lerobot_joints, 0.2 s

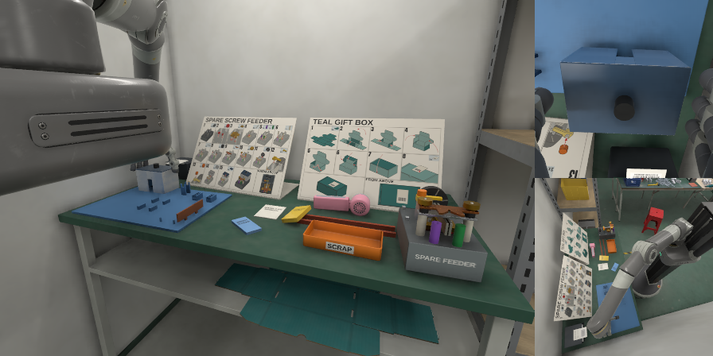R joints -28 76 30 45 -54 77 -63, 639 470 900, 0 0 -100, -4 100 0, 147, tips 0 -86 176, 30 84 179, 0 84 179, -30 84 178. Torso joints 871. Base. Camera -99 -325 1130, 87 40 -27, 42 -91 -1
{"j1.pos": -27.8, "j2.pos": 76.3, "j3.pos": 30.1, "j4.pos": 45.0, "j5.pos": -53.9, "j6.pos": 76.5, "j7.pos": -63.1, "grip.pos": 96, "thumb_x.pos": 0.0, "thumb_y.pos": -86.0, "thumb_z.pos": 176.0, "index_x.pos": 30.3, "index_y.pos": 83.9, "index_z.pos": 178.6, "middle_x.pos": 0.0, "middle_y.pos": 83.9, "middle_z.pos": 178.7, "ring_x.pos": -30.3, "ring_y.pos": 83.5, "ring_z.pos": 178.5, "t1.pos": 871.1, "forward.pos": 0.0, "left.pos": 0.0, "turn_left.pos": 0.0}

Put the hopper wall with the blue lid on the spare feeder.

{"j1.pos": -28.1, "j2.pos": 78.0, "j3.pos": 29.8, "j4.pos": 44.4, "j5.pos": -53.7, "j6.pos": 74.9, "j7.pos": -62.5, "grip.pos": 93, "thumb_x.pos": 0.0, "thumb_y.pos": -84.1, "thumb_z.pos": 176.0, "index_x.pos": 30.3, "index_y.pos": 82.1, "index_z.pos": 178.6, "middle_x.pos": 0.0, "middle_y.pos": 82.1, "middle_z.pos": 178.6, "ring_x.pos": -30.3, "ring_y.pos": 82.1, "ring_z.pos": 178.4, "t1.pos": 871.2, "forward.pos": 0.0, "left.pos": -0.1, "turn_left.pos": 0.0}
